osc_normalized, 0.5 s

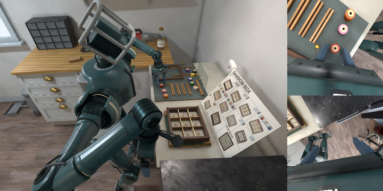R 299 -380 309, 0 1 -100, 0 -100 -1, 110. L 274 355 46, 21 -35 -91, -86 -52 0, 45. Base. Camera 355 -660 834, -16 73 -67, 98 17 -5

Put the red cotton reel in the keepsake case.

[0.000, 0.000, 0.000, 0.000, 0.000, 0.000, -1.00, -0.001, 0.001, -0.056, 0.000, 0.000, 0.000, 0.19, 0.000, 0.000, 0.000]
